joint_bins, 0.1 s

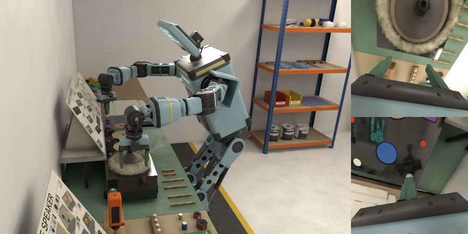R joints 112 24 -91 69 89 -87 105, 611 -162 162, 0 0 -100, 87 50 0, 0. L joints 128 64 -111 60 99 -84 84, 533 600 196, 1 2 -100, -100 0 -1, 90. Torso joints 426. Base. Camera 665 1783 835, -23 -91 -34, -97 23 3

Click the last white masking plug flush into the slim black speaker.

127 128 128 128 128 129 128 1 128 128 128 128 128 128 128 208 128 128 128 128
